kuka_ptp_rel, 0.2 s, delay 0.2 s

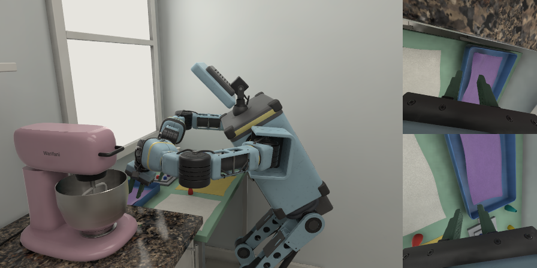R joints 126 6 -93 94 75 -94 17, 520 21 102, 36 -13 -93, 87 -31 38, 31. L joints 126 46 -95 105 80 -71 131, 584 194 101, 36 -13 -92, 87 -32 38, 31. Torso joints 363. Base. Camera 292 1292 609, 1 -97 -24, -100 0 -3

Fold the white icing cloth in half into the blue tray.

R: PTP_REL {A1 -1.12, A2 -0.44, A3 1.01, A4 2.96, A5 3.91, A6 0.36, A7 3.63}
R: GRIP(44.0)
L: PTP_REL {A1 0.35, A2 2.24, A3 -0.53, A4 4.35, A5 2.78, A6 -3.64, A7 1.40}
L: GRIP(44.0)
SET_torso({t1 2.0})
